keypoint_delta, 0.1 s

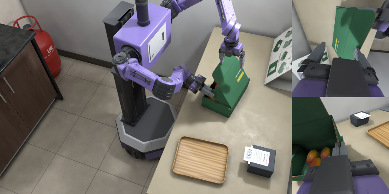R 265 1320 1005, 79 27 -55, -57 2 -82, 6. L 358 1166 1084, 15 98 -10, -82 18 54, 94. Base. Camera 2251, -6 79 60, 100 7 0

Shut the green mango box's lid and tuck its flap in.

R501500500497501496503501504 L489522510491498505499502499 B500500500
